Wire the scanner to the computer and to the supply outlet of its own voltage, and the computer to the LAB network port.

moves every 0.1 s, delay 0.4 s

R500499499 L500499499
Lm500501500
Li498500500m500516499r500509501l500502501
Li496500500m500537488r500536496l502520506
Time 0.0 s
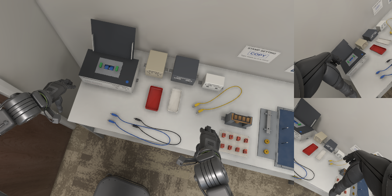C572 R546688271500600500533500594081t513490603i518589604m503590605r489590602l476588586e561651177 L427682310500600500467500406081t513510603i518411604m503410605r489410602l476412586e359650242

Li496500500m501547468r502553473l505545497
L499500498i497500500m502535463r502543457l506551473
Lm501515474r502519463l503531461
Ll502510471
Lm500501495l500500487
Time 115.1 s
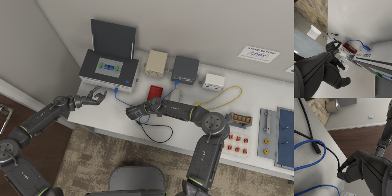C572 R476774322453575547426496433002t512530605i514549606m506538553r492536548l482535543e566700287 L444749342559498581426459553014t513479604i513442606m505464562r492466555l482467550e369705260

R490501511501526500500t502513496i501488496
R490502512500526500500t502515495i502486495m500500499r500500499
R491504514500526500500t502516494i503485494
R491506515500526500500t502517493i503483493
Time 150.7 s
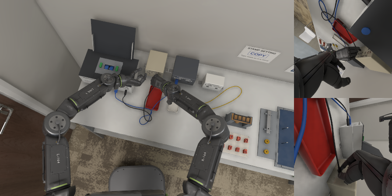C572 R515780370512573567403496522000t510530604i514547605m506537553r491536547l482535543e568707285 L494745365560509579435448555014t513479604i513442606m505464562r492466555l482467550e413699287

R501500502e504517495
Re505523493
Re504526492
R500500502e502531490
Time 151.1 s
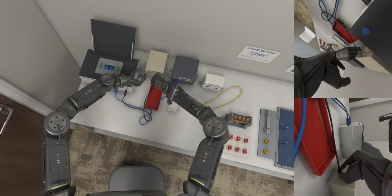C572 R515779370512573567403496522000t510530604i514547605m506537553r491536547l482535543e569710285 L494745365560509579435448555014t513479604i513442606m505464562r492466555l482467550e413699287

Rt502526488i504476488l500501500e500535488
Re498537487
Re495537487
Re491537487
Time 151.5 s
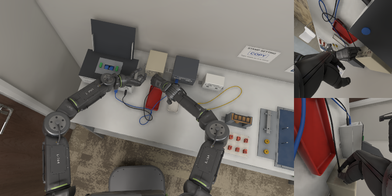C572 R515779370512573567402496522000t511530604i514547605m506537553r491536547l482535543e571717282 L494745365560509579435448555014t513479604i513442606m505464562r492466555l482467550e413699287

R501500502e486537487
R502500502502501503500e488531488
R503501502503501509500
R503501503505500515500
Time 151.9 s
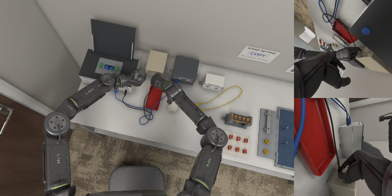C572 R515780370512573567402496522000t510530604i514547605m506537553r491536547l482535543e571732276 L494745365560509579435448555014t513479604i513442606m505464562r492466555l482467550e413699287

R503500503505500518500
R504500503505500519500
R503500503505501519500
R502500503503501510500
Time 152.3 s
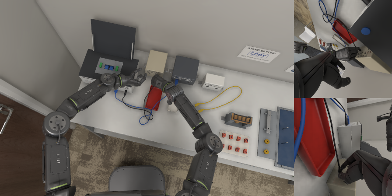C572 R515780370506573568403487522000t509530604i514547605m506537553r491536547l482535543e569741272 L494745365560509579435448555014t513479604i513442606m505464562r492466555l482467550e413699287

R500499503500500496500
R498498503498500485500
R497498503496500480500
R497498502495500478500
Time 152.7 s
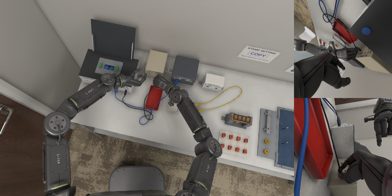C572 R515780370491569572408466521000t509531603i514548606m506537553r491536547l482535543e569745268 L494745365560509579435448555014t513479604i513442606m505464562r492466555l482467550e413699287

R497498502495500477500
R497499502495500477500
R497499502495500477500
R497499502495500477500
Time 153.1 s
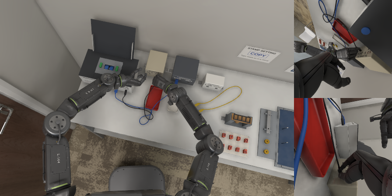C572 R515780371503572569404483522000t509531603i514548606m506537553r491536547l482535543e570741271 L494745365560509579435448555014t513479604i513442606m505464562r492466555l482467550e413699287

R498499502495501477500
R499499502497501486500
R501499501500500499500
R502499501503500511500t504525487
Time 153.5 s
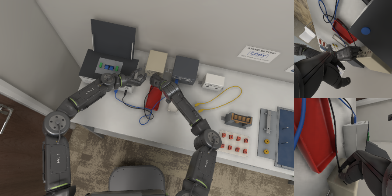C572 R515780371525572564403515521000t509531603i514548606m506537553r491536547l482535543e565735277 L494745365560509579435448555014t513479604i513442606m505464562r492466555l482467550e413699287

R503499501504500517500
R504499501505500519500
R503499501505500519500
R503499501504500514500t505523489i504474487
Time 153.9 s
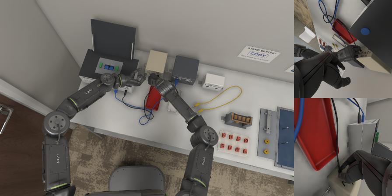C572 R515780371532571563405524522000t509531603i514548606m506537553r491536547l482535543e563734279 L494745365560509579435448555014t513479604i513442606m505464562r492466555l482467550e413699287

R502499501502500508500
hold
hold
hold
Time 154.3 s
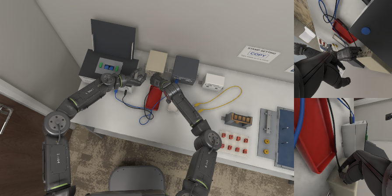C572 R515780371516573566403501522000t508533602i514549606m506537553r491536547l482535543e567737276 L494745365560509579435448555014t513479604i513442606m505464562r492466555l482467550e413699287

R501499502502500506500
R502499503503500510500
R502499503502500505500e501497502
R501499503499500495500
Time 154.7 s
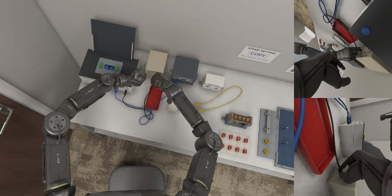C572 R515780371513573567403497522000t508533602i515549606m506537553r491536547l482535543e568738274 L494745365560509579435448555014t513479604i513442606m505464562r492466555l482467550e413699287

R499499504497500487500
R499499504497500485500
R500499503499500494500
R501499503501500504500t506522490
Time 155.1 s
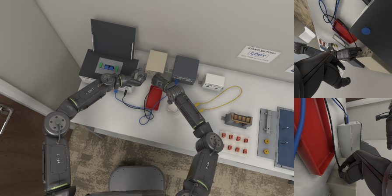C572 R515780371509573568403492522000t508533602i515549606m506537553r491536547l482535543e569737274 L494745365560509579435448555014t513479604i513442606m505464562r492466555l482467550e413699287

R502499503502500507500
R502499503502500505500
hold
hold
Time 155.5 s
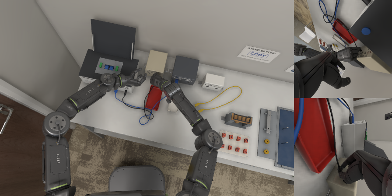C572 R515780372517573566403502522000t510533602i515549606m506537553r491536547l482535543e568735276 L494745365560509579435448555014t513479604i513442606m505464562r492466555l482467550e413699287

hold
R501500500
R500500498
R500500497
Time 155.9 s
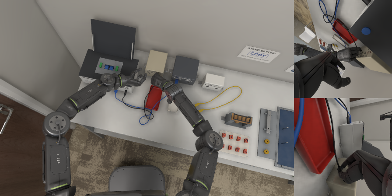C572 R515780372513573567403496522000t510533602i515549606m506537553r491536547l482535543e569736275 L494745365560509579435448555014t513479604i513442606m505464562r492466555l482467550e413699287

R500499497i504473486
hold
R500499498t505517493i503479490
Rt502506498i501493498
Rt501500500i501501500
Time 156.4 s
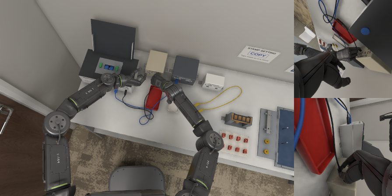C572 R515780371513573567403496522000t509533602i515549606m506537553r491536547l482535543e569737275 L494745366560509579435448555014t513479604i513442606m505464562r492466555l482467550e413699287

Rt501499500i501501500
Rt500498500i500501500
Rt500497500i500501500
Rt501493500i500505499m500500501r500499501l500499501
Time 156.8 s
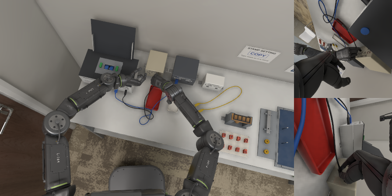C572 R515780371513573568403496522000t508533602i514550606m506537553r491536547l482535543e570737274 L494745365560509579435448555014t513479604i513442606m505464562r492466555l482467550e413699287

Rt502493501i499505498m500499505r500500503l500500502
Rt503495502i499503499r500499504l500499503
Rm500500505l501498505
Rt502499501i499499500m499500505r500498504
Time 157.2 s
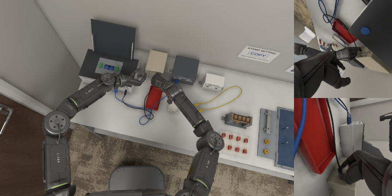C572 R515780371513573568403496522002t508530602i514553607m506537553r491536547l482535543e570737274 L494745366560509579435448555014t513479604i513442606m505464562r492466555l482467550e413699287

R499497497r500499504l500500502
R499494495r500499503l500500501
R498489490m500500502l500500501
R498486487r500500501
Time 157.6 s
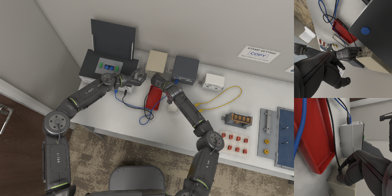C572 R515780371512573568403496522011t511524604i513557605m506537558r491535551l482533547e570737274 L494745365560509579435448555014t513479604i513442606m505464562r492466555l482467550e413699287

R497485486
R497487489l501500501
R498492492
hold
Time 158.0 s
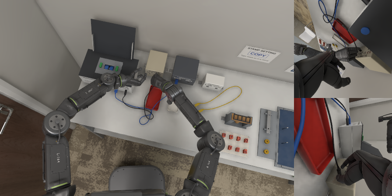C572 R515778370512573568403496522010t512523604i513556605m505536562r491534555l482533549e571736274 L494745366560509579435448555014t513479604i513442606m505464562r492466555l482467550e413699287

hold
hold
R500491491500495499500t500496500i500503500 L497499490495499502500i500501499
R501483482500489498500t500495500i500504500 L494500481489499504500t500499501i500501500
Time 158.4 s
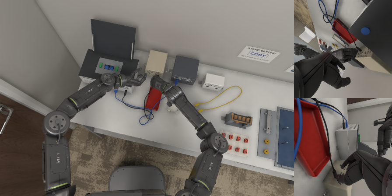C572 R514774366513573568403496522010t512523604i513556605m505536563r491534555l482533550e574736272 L494745365560509579435448555014t513479604i513442606m505464562r492466555l482467550e413699287

R505472471501481496500 L494502471481498506500t500499500
R507467465501476495500 L496505465477498508500t500499500
R510464462501473494500 L499508463474497509500
R510464462501472495500 L501510464473497510500
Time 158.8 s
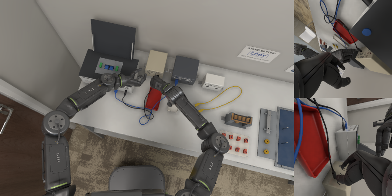C572 R514772364510573568401497517014t512520604i513558605m505536563r491534555l482533550e577734271 L494745363559514579435450558014t513479604i513443605m505464562r492466555l482467550e412696287

R511465462501472495500 L502512465472497510500e518479499
R511465463501472495500 L503512466472497509500e516488500
R511466463501472494500 L504513467472497509500e516495501
R511465464501472494500 L505515467472497509500e518501503
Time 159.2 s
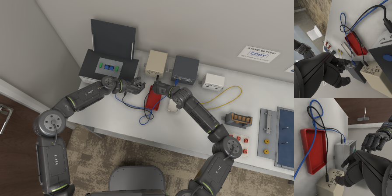C572 R517762353496571570400503491017t512519604i513560605m505536563r491534555l482533550e584728268 L493748352555538574437461567013t513478604i513442606m505464562r492466555l482467550e413686286

R512464463501472494500 L506516467472498509500e517507504
R513464463501472494500 L507518467473498509500e515514505
R513463461501472494500e509481495 L508520467473498509500e514520506
R513463461500473495500e510474495 L507523468475497509500e513525507
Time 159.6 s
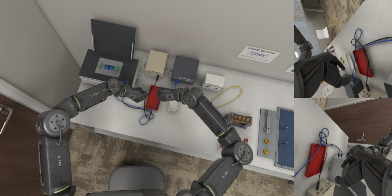C572 R520750340478571567409510459017t512519604i513560605m505536563r491534555l482533550e592722263 L494754340547567558438478575013t513478604i513442606m505464562r492466555l482467550e418680285

R511466464500479496500e511472493 L506525472480498507500e508526505
R509472470500486497500e510476491 L505525477488499504500e504525504
R505482481e506486494 L503517486494499502500e503518503
R502491490e502493498 L500508493
